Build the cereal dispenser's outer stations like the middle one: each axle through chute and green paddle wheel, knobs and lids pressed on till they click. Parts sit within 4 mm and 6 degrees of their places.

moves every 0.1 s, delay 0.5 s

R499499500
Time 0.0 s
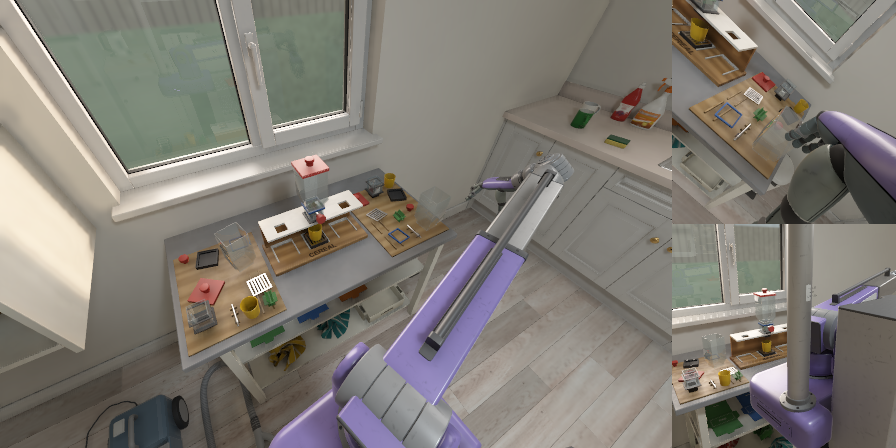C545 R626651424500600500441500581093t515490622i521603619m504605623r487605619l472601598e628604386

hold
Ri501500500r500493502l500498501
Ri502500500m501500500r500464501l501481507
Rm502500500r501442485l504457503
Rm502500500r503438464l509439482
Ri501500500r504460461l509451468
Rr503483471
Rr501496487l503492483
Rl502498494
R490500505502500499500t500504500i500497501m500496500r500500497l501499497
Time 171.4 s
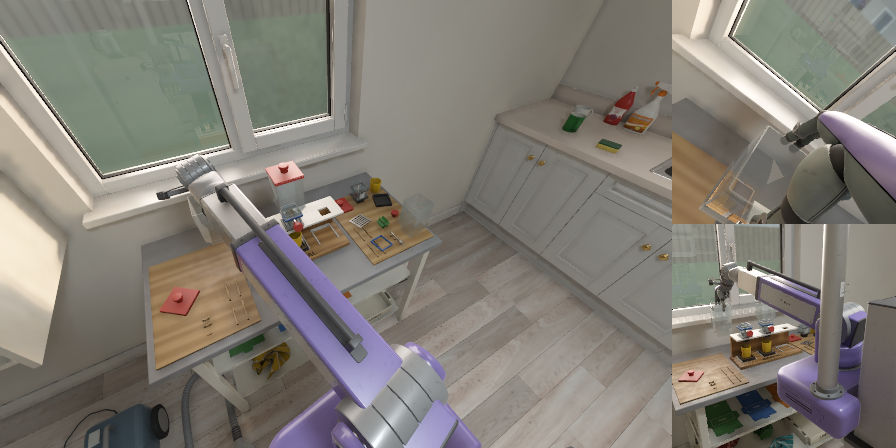C545 R401629406491599512454486588083t516496623i524594622m506593623r492528565l483531557e438592359

R524509512487498488500
R513519506
R505518501
R501510499
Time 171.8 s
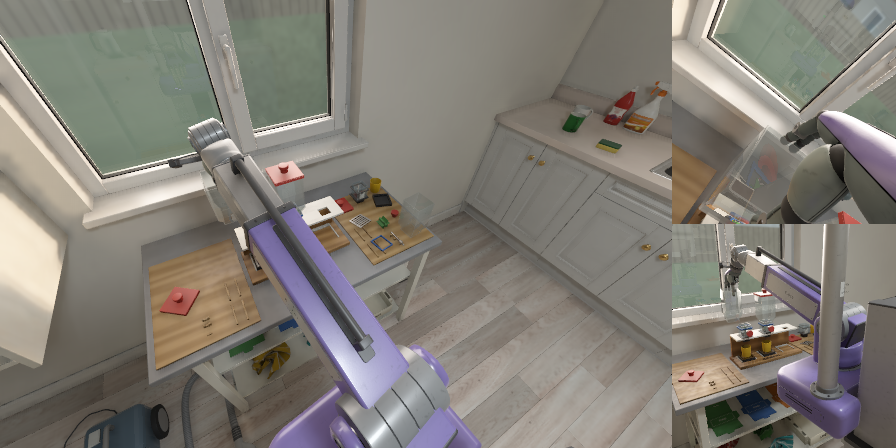C545 R415612412495599511456488589083t516496623i524594622m506593623r492528565l483531557e447576364

R501502499500500500500
hold
hold
hold
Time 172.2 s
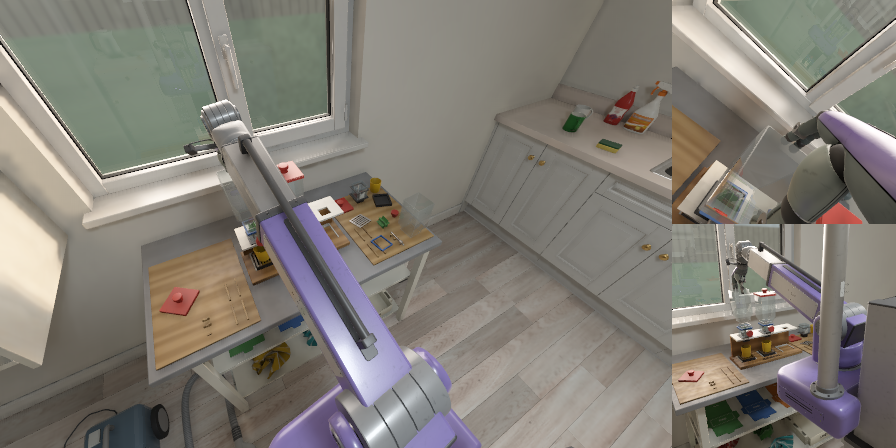C545 R424616415507600498454505588083t516496623i524594622m506593623r492528565l483531557e450573374

R500500500500499499500
R499503500
R499505500
R500505500500499500500
R503503499
R505502499
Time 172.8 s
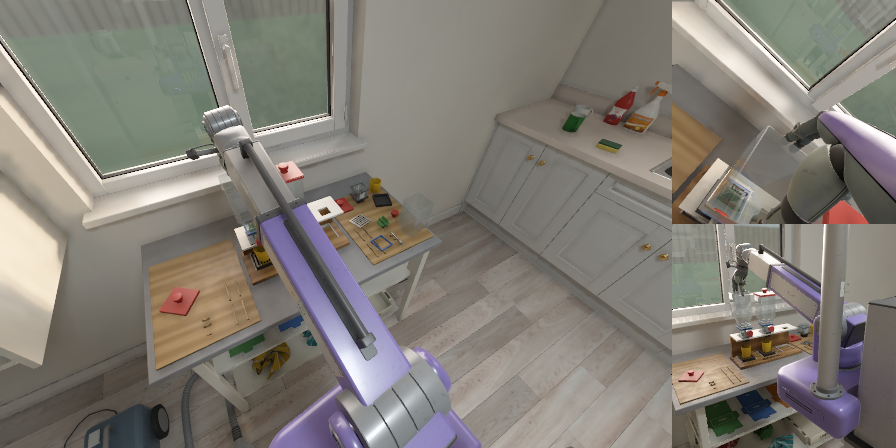C545 R424617415507600497454505588083t516496623i524594622m506593623r492528565l483531557e450574374

R507500498500500501500
R507500498500500502500
R508499498501500503500
R508499498501500504500
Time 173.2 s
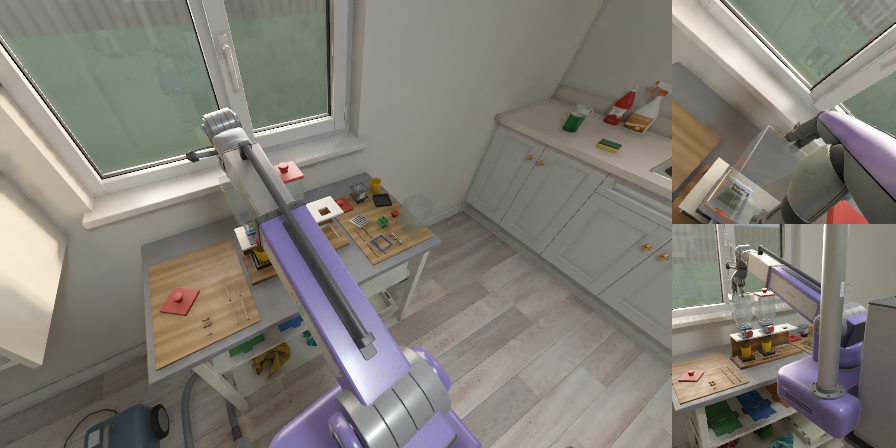C545 R423619415508600497452506588083t516496623i524594622m506593623r492528565l483531557e450576374

R508499497501500505500
R507500497501500504500
R505501498501500503500
R503503499
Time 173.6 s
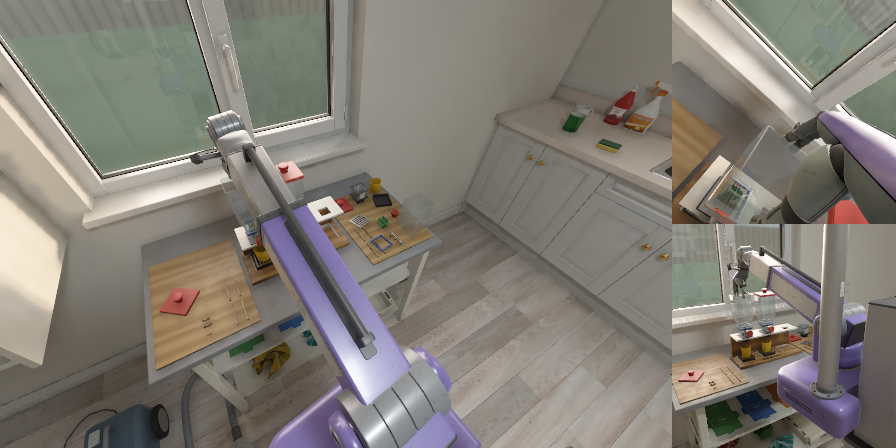C545 R425620415507600498452505588083t516496623i524594622m506593623r492528565l483531557e452577374

R501504500500500501500
R501505500
R501505500
R501504500
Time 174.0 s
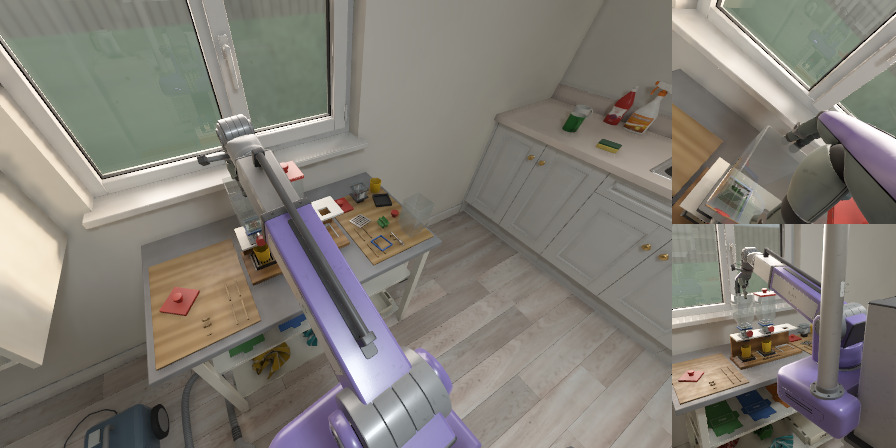C545 R427620414501600499452501588083t516496623i524594622m506593623r492528565l483531557e456578372

R501502500
hold
R501501499
Rt503544495i498475501r500501498
